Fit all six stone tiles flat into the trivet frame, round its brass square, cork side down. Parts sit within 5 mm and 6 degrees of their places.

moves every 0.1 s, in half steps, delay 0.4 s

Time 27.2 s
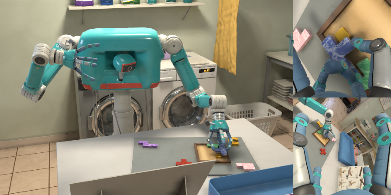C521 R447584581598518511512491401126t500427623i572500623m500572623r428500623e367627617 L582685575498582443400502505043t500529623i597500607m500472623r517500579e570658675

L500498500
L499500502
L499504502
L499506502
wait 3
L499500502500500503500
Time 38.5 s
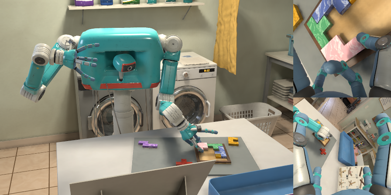C521 R447584581598518511512491401126t500427623i572500623m500572623r428500623e367627617 L562688586561579500496503400067t500540623i597500607m500460623r517500579e525660657

Lt500524498m500485500
Lt500527497m500485500
L500498500t500506500m500494500
Lt500492501m500501500
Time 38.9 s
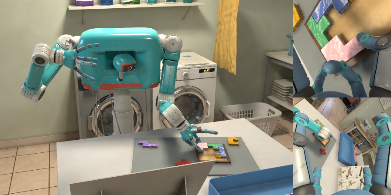C521 R447584581598518511512491401126t500427623i572500623m500572623r428500623e367627617 L562688586562579501496505400067t500540623i597500607m500460623r517500579e525660657

Lt500486502m500504500
Lm500504500
hold
Lt500498500
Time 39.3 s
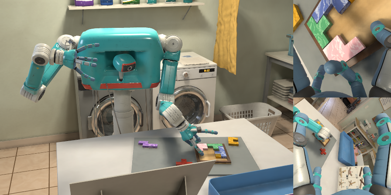C521 R447584581598518511512491401126t500427623i572500623m500572623r428500623e367627617 L562688586562579501496505400103t500562622i597500607m500446623r517500579e525660656

hold
hold
L499484502
L502470501
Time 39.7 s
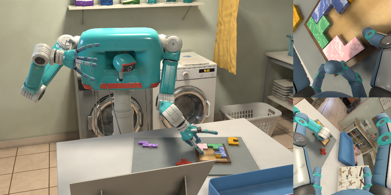C521 R447584581598518511512491401126t500427623i572500623m500572623r428500623e367627617 L562688586562579501496505400087t500550623i597500607m500450623r517500579e525660656

L515466506
L534470515e503502502
L558484525e506506512
L572496530
L563510526
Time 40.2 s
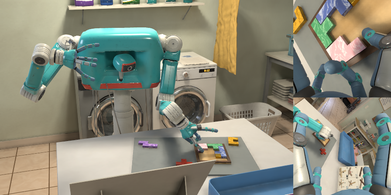C521 R447584581598518511512491401126t500427623i572500623m500572623r428500623e367627617 L563683586562579501496505400087t500550623i597500607m500450623r517500579e526660656

L543520519
L520514510
hold
L500498503500500500500
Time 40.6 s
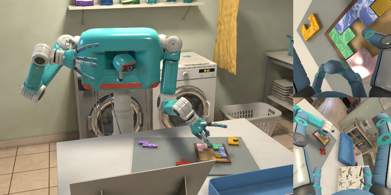C521 R448584581598518511512491401126t500427623i572500623m500572623r428500623e367627617 L576683592562579501496505400087t500550623i597500607m500450623r517500579e529661659

hold
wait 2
L500504500
L501510498
L501512498
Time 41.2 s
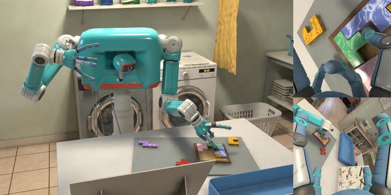C521 R447584581598518511512491401126t500427623i572500623m500572623r428500623e367627617 L579685593562579502496505400087t500550623i597500607m500450623r517500579e530662660

L500508500
L499502504
L500498507
L500496507
hold
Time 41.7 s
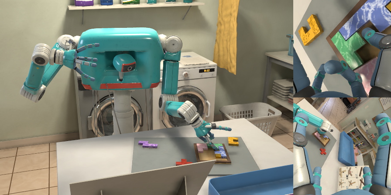C521 R447584581598518511512491401126t500427623i572500623m500572623r428500623e367627617 L579687592562579502496505400087t500550623i597500607m500450623r517500579e530662660

L500498503
hold
L500494500
L500490497
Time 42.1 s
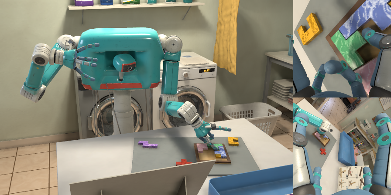C521 R447584581598518511512491401126t500427623i572500623m500572623r428500623e367627617 L579687593562579501496505400087t500550623i597500607m500450623r517500579e530662661

L501482496
L500478497e494496488
L500484500e491496491
L499492502
hold
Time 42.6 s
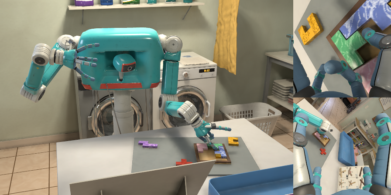C521 R447584581598518511512491401126t500427623i572500623m500572623r428500623e367627617 L579686593562579501496505400087t500550623i597500607m500450623r517500579e530662660

hold
hold
L500482500
L502468501500502500500
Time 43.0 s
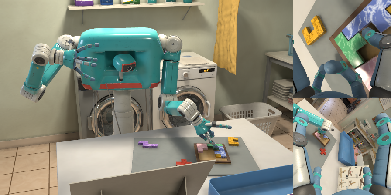C521 R448584581598518511512491401126t500427623i572500623m500572623r428500623e367627617 L579684593562579502496505400087t500550623i597500607m500450623r517500579e529662659

L510466507500512500500
L519472514500524500500
L525482520499540502500
L526490522499552502500e535518565
L529496521499556502500e546516570
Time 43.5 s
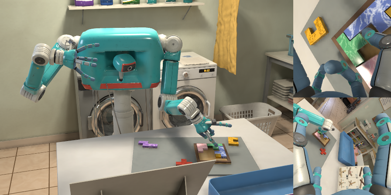C521 R447584581598518511512491401126t500427623i572500623m500572623r428500623e367627617 L579680593562579500495505400087t500550623i597500607m500450623r517500579e529662659

L528498520500558503500e550512568
L528500520499558504500e552508567
L528500520499556504500e556502565
L527500517498556503500e560494563
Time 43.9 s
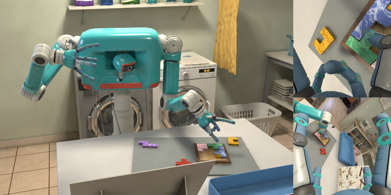C521 R447584581598518511512491401126t500427623i572500623m500572623r428500623e367627617 L584677596558579481464504407087t500550623i597500607m500450623r517500579e536665672

L527502517499558502500e566488562
L527504517500558503500e571482559
L527502517499558504500
L527504517499558504500
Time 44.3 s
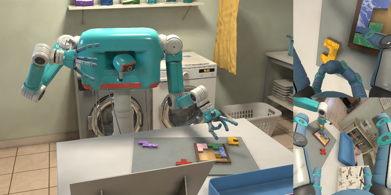C521 R447584581598518511512491401126t500427623i572500623m500572623r428500623e367627617 L590677599544580458428503431087t500550623i597500607m500450623r517500579e549666686

L525506516502556504500
L524506515502556504500
L524510515500556503500
L521514512500546503500
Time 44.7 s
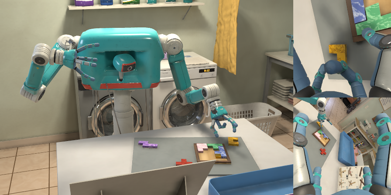C521 R447584581598518511512491401126t500427623i572500623m500572623r428500623e367627617 L594678602524580445407502462087t500550623i597500607m500450623r517500579e560662695

L516514509500534503500
L508508503499520502500
L502502501
L499498502
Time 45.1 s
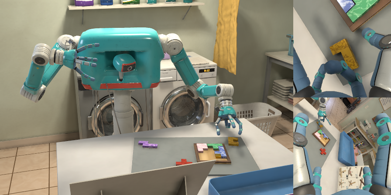C521 R448584581598518511512491401126t500427623i572500623m500572623r428500623e367627617 L600681606496581441400501508087t500550623i597500607m500450623r517500579e577653703

hold
hold
hold
Lt500481500m500513500
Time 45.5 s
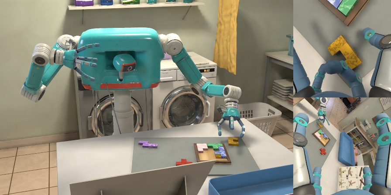C521 R447584581598518511512491401126t500427623i572500623m500572623r428500623e367627617 L601683606488581442402500520087t500550623i597500607m500450623r517500579e579652703

Lt500480500
Lt500482500m500512500
Lm500511500
Lm500510500
Lm500508500
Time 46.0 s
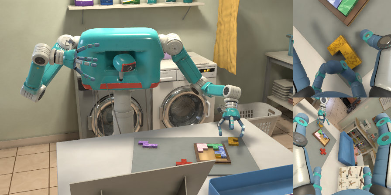C521 R447584581598518511512491401126t500427623i572500623m500572623r428500623e367627617 L601683606488581442402500520065t500536624i597500607m500458623r517500579e579652703

Lm500505500
hold
hold
L502512501502500501500
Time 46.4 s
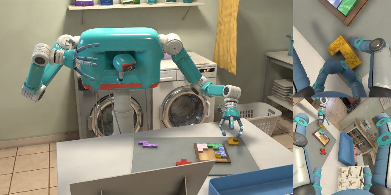C521 R447584581598518511512491401126t500427623i572500623m500572623r428500623e367627617 L601683606488581442402500520046t500529623i597500607m500469623r517500579e579652703

L504526501
L504528501
L502522501
L499514502
L499508502
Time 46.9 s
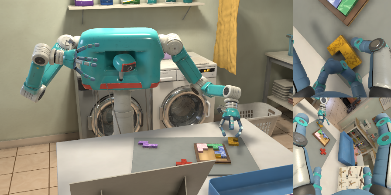C521 R447584581598518511512491401126t500427623i572500623m500572623r428500623e367627617 L601685606488581443402500520044t500528623i597500607m500472623r517500579e579652702

hold
hold
hold
Lt500487500m500507501
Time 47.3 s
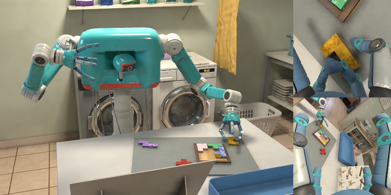C521 R447584581598518511512491401126t500427623i572500623m500572623r428500623e367627617 L602690606488581443402500520044t500528623i597500607m500472623r517500579e578653702

hold
Lm500507501
Lm500509499
Lt500498499m500508499
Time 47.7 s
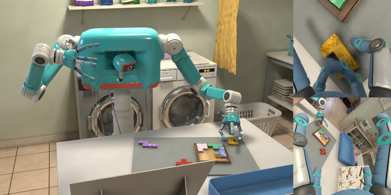C521 R447584581598518511512491401126t500427623i572500623m500572623r428500623e367627617 L602690606488581443402500520043t500528624i597500607m500472623r517500579e578653702

Lt500498499
Lt500497499m500505499
Lt500496499m500507498
Lt500495498m500510496
